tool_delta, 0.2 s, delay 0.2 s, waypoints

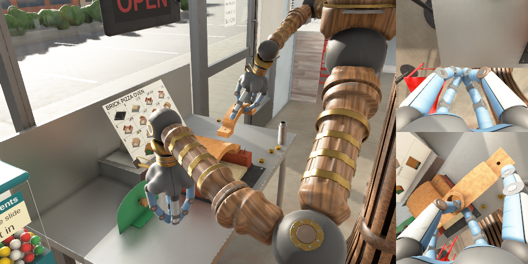R 189 521 1330, -31 93 18, 80 36 -47, 3, tips 0 -12 179, 121 0 176, 0 11 178, -116 0 176. L -91 588 683, 0 100 0, -26 0 97, 5, tips 0 12 179, 13 0 180, 0 -12 179, -14 0 180. Base. Camera 787, -2 43 90, 100 4 0

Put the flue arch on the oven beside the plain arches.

R403529487498499498497t500527481i500500500m500464471r500500500 L500500500500500500499t500499500i499500500m501500500r501500499 B501500500
